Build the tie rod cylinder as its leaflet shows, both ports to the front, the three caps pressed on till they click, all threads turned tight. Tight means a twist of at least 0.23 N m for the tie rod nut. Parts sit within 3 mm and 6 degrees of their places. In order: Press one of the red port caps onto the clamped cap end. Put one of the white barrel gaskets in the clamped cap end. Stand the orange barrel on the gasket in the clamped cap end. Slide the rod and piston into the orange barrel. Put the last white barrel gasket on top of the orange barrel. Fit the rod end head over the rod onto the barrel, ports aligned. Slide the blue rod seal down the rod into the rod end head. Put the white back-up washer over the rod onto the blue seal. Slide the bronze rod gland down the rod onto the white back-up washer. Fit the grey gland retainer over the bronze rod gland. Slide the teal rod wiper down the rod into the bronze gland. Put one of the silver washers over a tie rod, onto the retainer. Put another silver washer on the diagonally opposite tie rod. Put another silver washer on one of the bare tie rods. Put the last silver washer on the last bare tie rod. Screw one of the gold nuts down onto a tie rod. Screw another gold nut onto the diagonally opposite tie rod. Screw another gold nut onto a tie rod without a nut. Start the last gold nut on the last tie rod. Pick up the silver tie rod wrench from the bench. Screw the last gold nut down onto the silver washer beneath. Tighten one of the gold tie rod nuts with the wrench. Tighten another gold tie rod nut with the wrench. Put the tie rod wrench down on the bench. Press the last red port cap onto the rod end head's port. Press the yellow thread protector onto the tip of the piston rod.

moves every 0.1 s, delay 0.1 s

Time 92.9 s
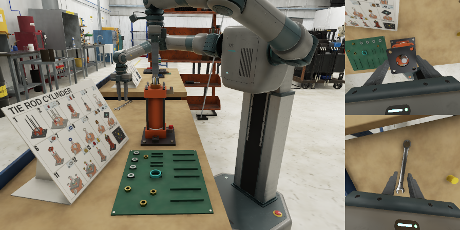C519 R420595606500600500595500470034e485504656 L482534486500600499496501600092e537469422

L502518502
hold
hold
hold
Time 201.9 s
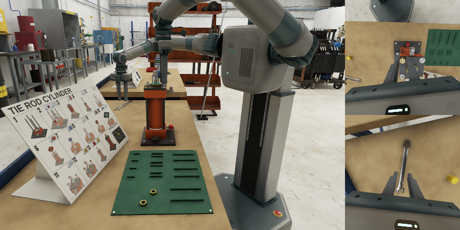C519 R420595606500600500595500470034e485504656 L490543496500600500541500409025e540453431

L501499500500424501500
L501499499500444500500
L502499499500471500475
L502499499501510500500
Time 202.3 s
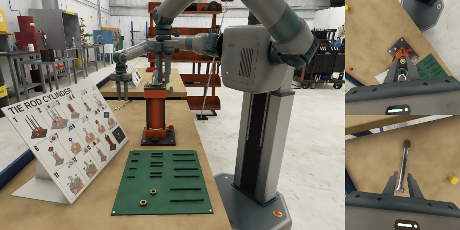C519 R420595606500600500595500470034e485503656 L490543496500600500588500453023e542446436

L502499499500543500500
L501499500500565500500
L501499500500575500500
L501499500500579500500
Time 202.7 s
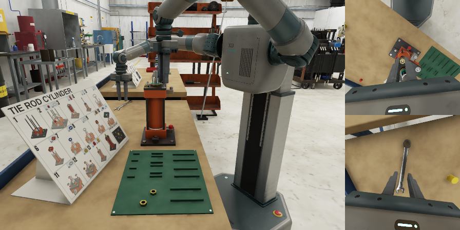C519 R420595606500600500595500470034e485503656 L490543496500600499551499414016e540452431

L501499500501580500500e490530485
L501499500501580500500
L501499500500580500500
L501499500500580500500
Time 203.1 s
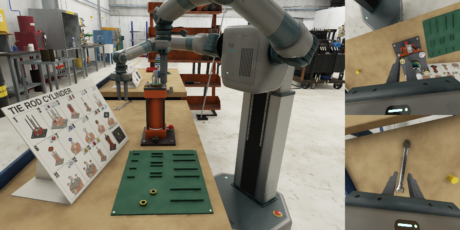C519 R420595606500600500595500470034e485503656 L490543496500600499468499405016e537461427

L501499500500580500500
L501499500500581500500
L501499500500581500500e492525495
L501499500500581499500
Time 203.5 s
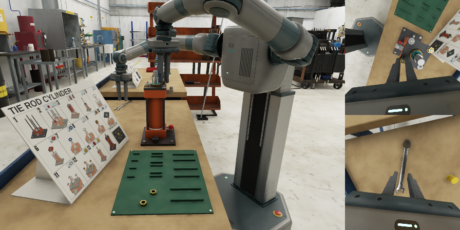C519 R420595606500600500595500470034e485503656 L490544496500600500411499454016e535468424

L501499500500580500500
L501499500500580500500
L501499500500580500500
L501499500500580500500e494519500
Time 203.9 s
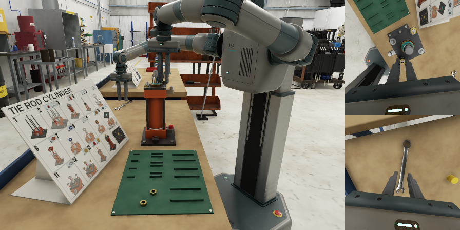C519 R420595606500600500595500470034e485503656 L490544496500600500412500548016e533477422

L501499500500581500500
L501499500500581500500
L501499500499581500500
L501499500499580500500
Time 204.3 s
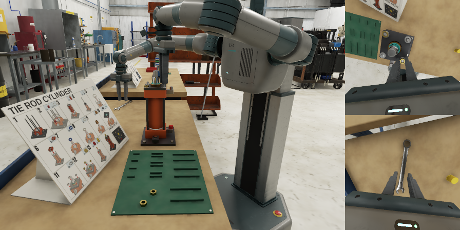C519 R420595606500600500595500470034e485503656 L490544496500600500470500595016e532481422

L501499500499580500500
L501499500500580500500e495514503
L501499500500577500500
L501499500500556500500
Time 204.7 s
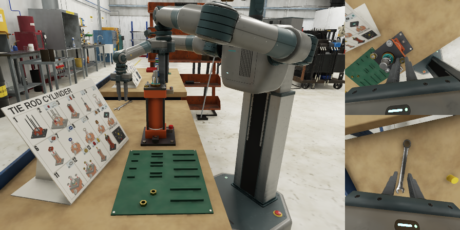C519 R420595606500600500595500470034e485503656 L490544496500600500553500585016e531486422

L501499500500533500500
hold
hold
hold
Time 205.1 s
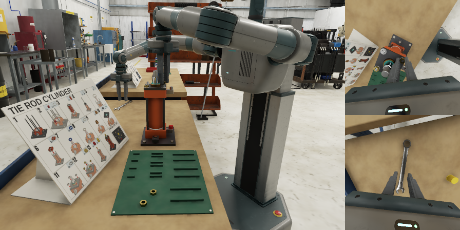C519 R420595606500600500595500470034e485503656 L490544496500600500581500558016e530489422

hold
L501499500500476501510
L501499500500451501509
L501499500500431500500
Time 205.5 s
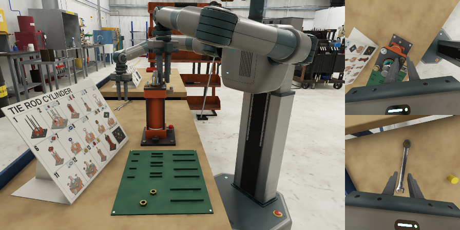C519 R420595606500600500595500470034e485503656 L490544496500600500569500572025e530488422

L502499500500423500500e502486502
L502499500500421500500
L502499500500420500500
L501499499501420500500e504483501
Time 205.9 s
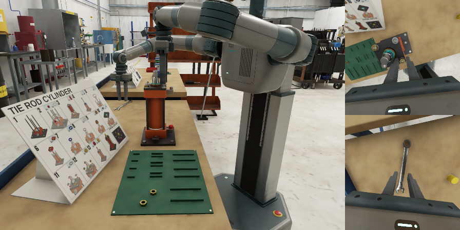C519 R420595606500600500595500470034e485503656 L490544496500600499492501600025e531483422

L501499499501420501500
L501499499501419501500
L502499500500419500500
L502499500501419500500
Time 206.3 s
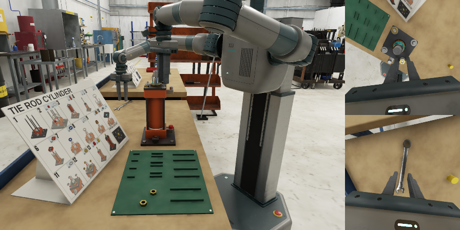C519 R420595606500600500595500470034e485504656 L490544496500600500419500558025e533477423

L502499500500420500500e504480505
L501498500500420501500
L502499500500420500500
L501499500501419501500
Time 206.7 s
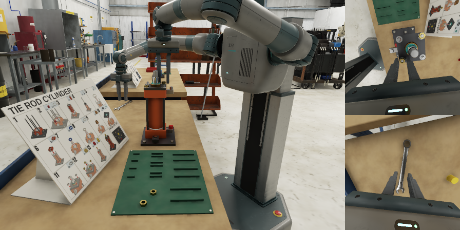C519 R420595606500600500595500470034e485503656 L490544496500600499403500475025e534471424

L501499500501419501500e506477507
L501499499500419501500
L502498499500420500500
L502498499500420500500
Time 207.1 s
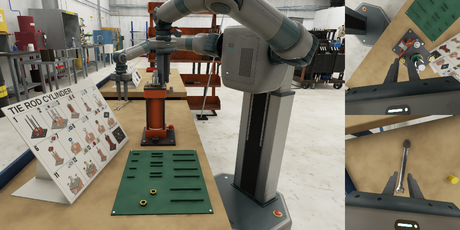C519 R420595606500600500595500470034e485503656 L490544496500600500457500410025e536463426

L502499499501420500500e508473513
L501499499500419501500
L501499499500419501500
L501498500500419501500
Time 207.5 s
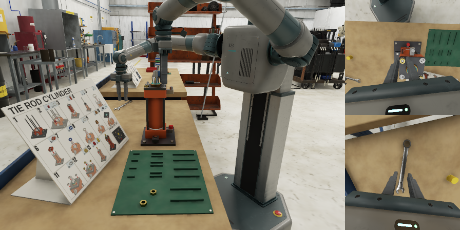C519 R420595606500600500595500470034e485504656 L490544496500600500541500409025e539454430

L501499500500423501500
L501499500500444500500
L502499499500471500475
L502499499500510500500
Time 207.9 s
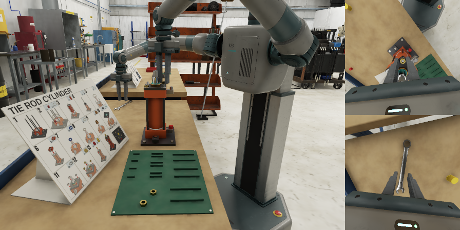C519 R420595606500600500595500470034e485504656 L490544496500600500589500454017e542447435

L501499500500543500500
L501499500500566500500
L501499500500576500500
L501499500501579500500e489531484
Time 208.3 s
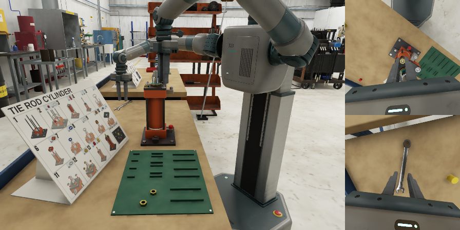C519 R420595606500600500595500470034e485504656 L490544496500600499552499415016e540453431

L501499500501580500500
L501499500501580500500
L501499500500580500500
L501499500500581500500
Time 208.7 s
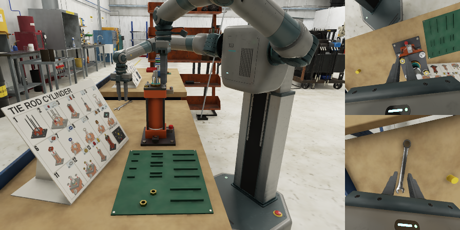C519 R420595606500600500595500470034e485503656 L490544496500600500468500405016e537462426

L501499500500581500500e491527493
L501499500500581500500
L501499500500580500500
L501499500500580499500
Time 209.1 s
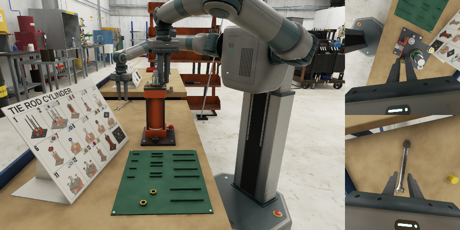C519 R420595606500600500595500470034e485503656 L490544496499600500407499464016e535470424

L501499500500580499500e493522498
L501499500500581500500
L501499500500581500500
L501499500500581500500
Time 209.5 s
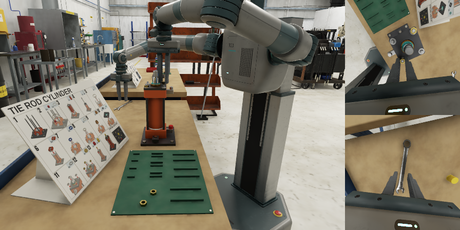C519 R420595606500600500595500470034e485503656 L490544496500600500412500548016e533477422

L501499500500580500500
L501499500500580500500
L501499500500580500500e495517501
L501499500500581500500
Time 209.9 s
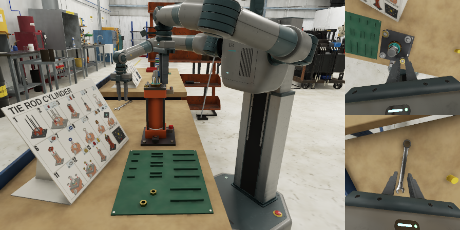C519 R420595606500600500595500470034e485503656 L490544496500600500480500598016e531483422

L501499500500581500500
L501499500500581500500
L501499500500577500500
L501499500500556500500
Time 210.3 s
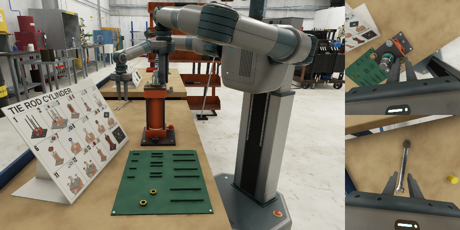C519 R420595606500600500595500470034e485503656 L490544496500600500562500579016e530488422

L501499500500533500500
hold
hold
hold
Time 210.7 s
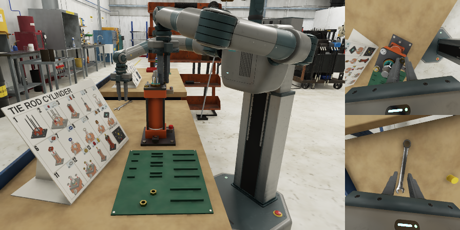C519 R420595606500600500595500470034e485503656 L490544496500600500581500558016e530490422

hold
L501499500500476501510e501492501
L501499500500451501509
L501499500500431500500
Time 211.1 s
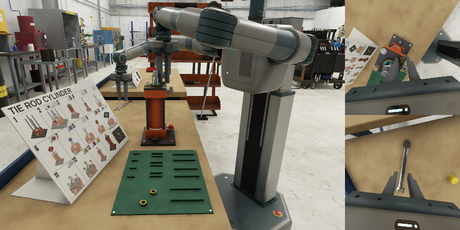C519 R420595606500600500595500470034e485504656 L490544496500600500569500572026e530488422

L502499500500423500500
L502499500501421500500
L502499500500420500500
L502499499500420500500e504482501
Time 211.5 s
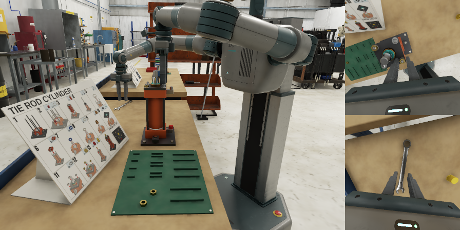C519 R420595606500600500595500470034e485504656 L490544496500600500493500600025e531484422

L501499500500419500500
L501499499500419501500
L501499500501419501500
L502499500501420501500
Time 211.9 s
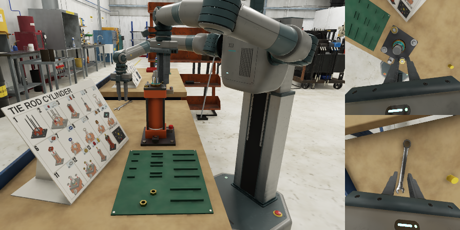C519 R420595606500600500595500470034e485503656 L490544496500600499426500567025e532479423

L502499499501420500500e505481503
L501499500501420500500
L501499500500419500500
L501499500500419501500
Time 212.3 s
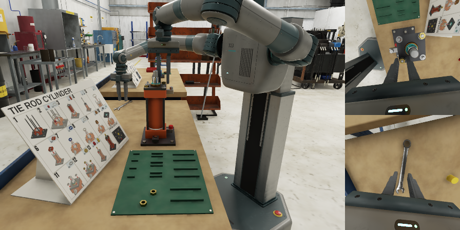C519 R420595606500600500595500470034e485504656 L490544496500600500403500476025e534471424

L502499500500419501500
L502499499500420501500e506476508
L502498499501420500500
L501499499501420500500
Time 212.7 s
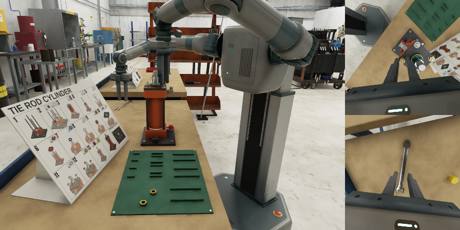C519 R420595606500600500595500470034e485503656 L490544496500600500456500410025e536464426

L501499500501419500500
L501499499500419501500e507472515
L502498500500419500500
L502498500500420500500
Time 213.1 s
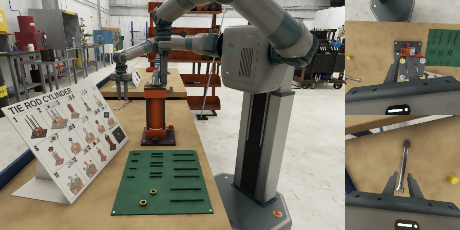C519 R420595606500600500595500470034e485503656 L490544496500600500541500409025e539455429

L502499500500424500500
L501499499500444500500
L501499499500471501475
L501499499500510500500
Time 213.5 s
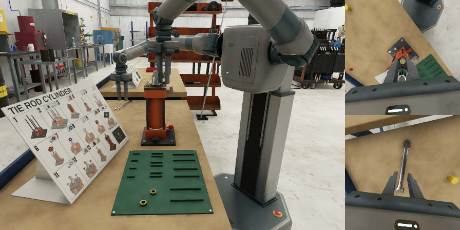C519 R420595606500600500595500470034e485503656 L490544496500600500589500454020e541449434

L501499499500543500500
L501499500500565500500e491525487
L501499500500575500500
L501499500500579501500
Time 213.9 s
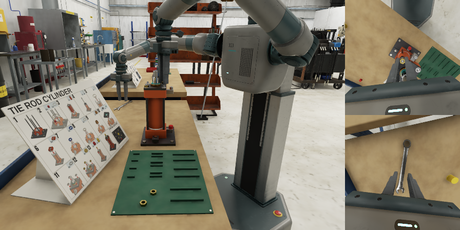C519 R420595606500600500595500470034e485503656 L490544496500600500552500415016e539454430

L501499500500580500500
L501499500500581500500
L501499500500580500500
L501499500500581500500e492527491
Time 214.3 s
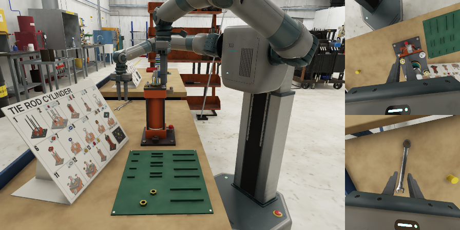C519 R420595606500600500595500470034e485503656 L490544496500600499479500402016e537461427

L501499500500580500500
L501499500500581500500
L501499500500580500500
L501499500500581500500e493524496
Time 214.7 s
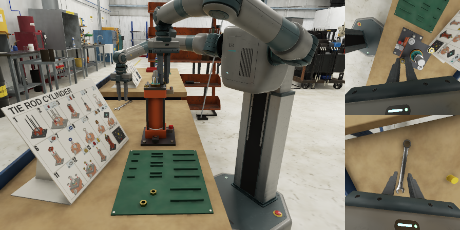C519 R420595606500600500595500470034e485503656 L490544496500600499407500463016e534471424

L501499500500580500500
L501499500500581500500
L501499500500581499500
L501499500500581499500e494519500
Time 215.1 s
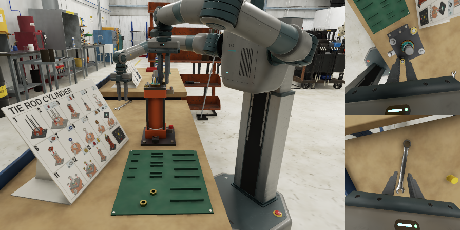C519 R420595606500600500595500470034e485503656 L490544496500600500412500548016e533478422

L501499500500580500500
L501499500500580500500
L501499500500580500500
L501499500500581500500
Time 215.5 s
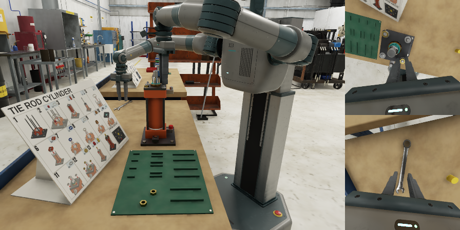C519 R420595606500600500595500470034e485503656 L490544496500600500480500598016e531483422

L501499500500581500500
L501499500500581500500e496514502
L501499500500576500500
L501499500500556500500
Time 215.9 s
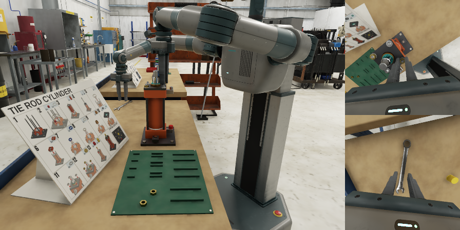C519 R420595606500600500595500470034e485503656 L490544496500600500562500579016e530488422

L501499500500533500500
hold
hold
hold
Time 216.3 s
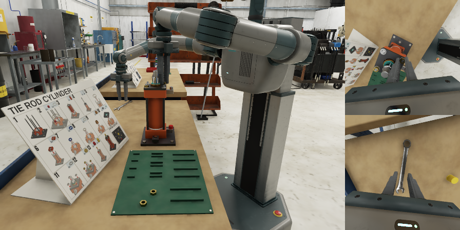C519 R420595606500600500595500470034e485503656 L490544496500600500581500558016e530489422

hold
L501499500500481500510
L501499500500461501509
L501499500500445501500
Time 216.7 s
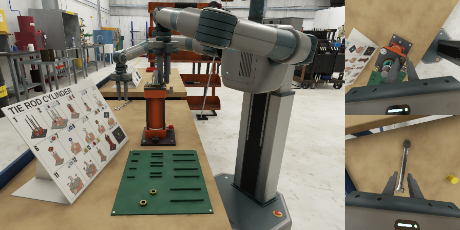C519 R420595606500600500595500470034e485504656 L490544496500600500576500564025e530489422

L502499500500439500500
L502499499500437500500e502488501
L502499500501439500500
L501499500501455500500
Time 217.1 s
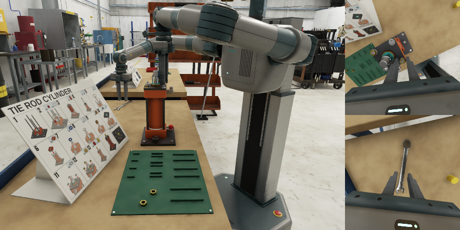C519 R420595606500600500595500470034e485504656 L490544496500600500514500599025e531485422

L502499500500474500475
L501499500500489500500
hold
hold
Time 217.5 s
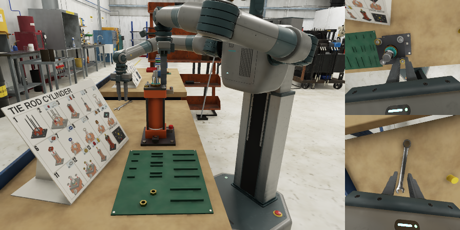C519 R420595606500600500595500470034e485504656 L490544496500600500491500600016e531484422

hold
L502499500500506500500
L502499500500512500500
L502499500500520500500
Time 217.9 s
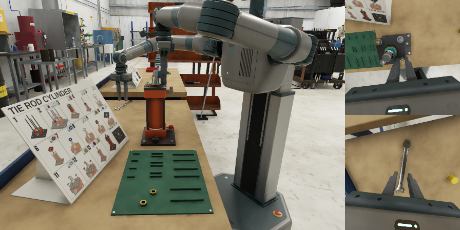C519 R420595606500600500595500470034e485504656 L490544496500600500495500600016e531484422

L502499500500525500500
L502499500500520500500
L502499500500513500500
hold
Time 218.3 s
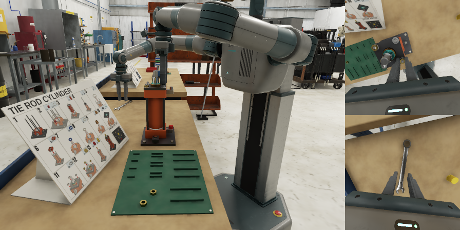C519 R420595606500600500595500470034e485504656 L490544496500600500516500599016e531486422

hold
hold
hold
L502499500500500500510
L502499500500500500509
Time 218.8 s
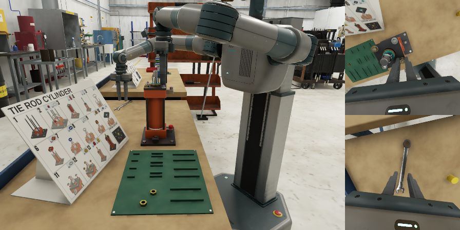C519 R420595606500600500595500470034e485504656 L490544496500600500518500598016e531486422

hold
hold
L501496499
L501482500
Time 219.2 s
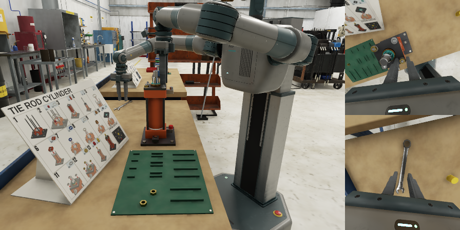C519 R420595606500600500595500470034e485504656 L490544496500600500518500598025e531486422

L501464499500500500506
L501449494500496501500
L501444486501490500500
L501454469500478500500e519471485
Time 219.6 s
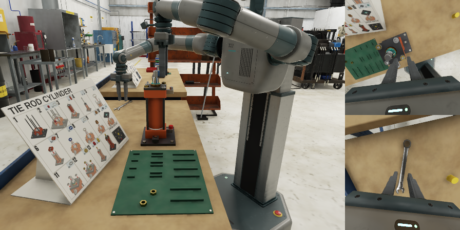C519 R420595606500600500595500470034e485504656 L490534495500600500516501599031e531481423

L500470453500466500500e525479474
L500491438500456500500e529490464
L499507431500450500500
L499521430500450500500
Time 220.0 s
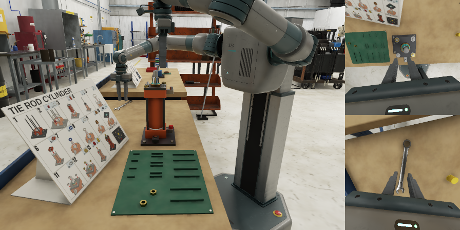C519 R420595606500600500595500470034e485503656 L489526478500600500474500596031e541473412

L500531434500452500500
L500537439500456500500
L500540442500459500500
L500541444500460500500
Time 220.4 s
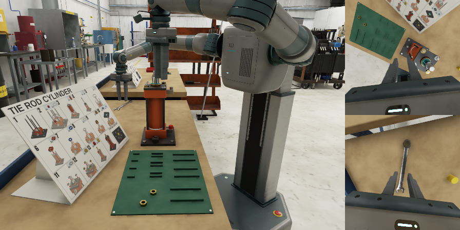C519 R420595606500600500595500470034e485503656 L488536458500600500430500572031e550479400

L500542445500460501500
L500542445499461501500e522521476
L500543445499461500500e522520478
L499542445499461500500
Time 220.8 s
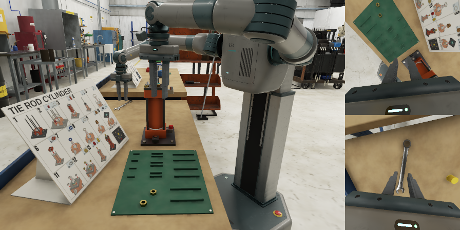C519 R420595606500600500595500470034e485503656 L488550441500600500407500536031e557486392

L500542445500461500500
L499543445500461501500
L500542445500461501500
L500543445500461501500
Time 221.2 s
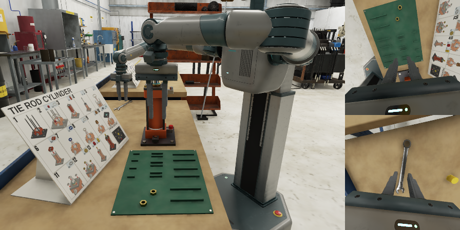C519 R420595606500600500595500470034e485503656 L487563424500600501400500494031e564494386

L500542446499461500500
L500543445499460500500
L500542445499460500500
L500542445499461501500
